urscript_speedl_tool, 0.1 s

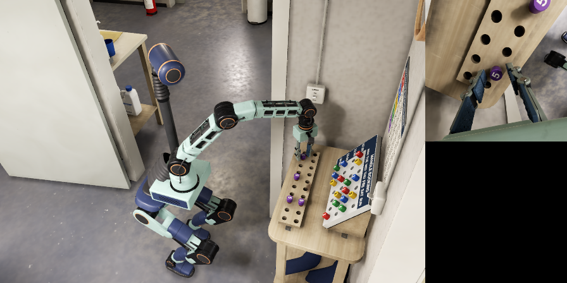R 311 1283 1237, 2 100 0, -93 2 -38, 45. Base. Camera 2115, -7 68 73, 100 10 0

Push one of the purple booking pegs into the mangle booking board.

speedl(in_tool([0.000, 0.000, 0.000, 0.00, 0.00, 0.00]), a=5)
rq_move(246)
set_base([0.000, 0.000, 0.00])
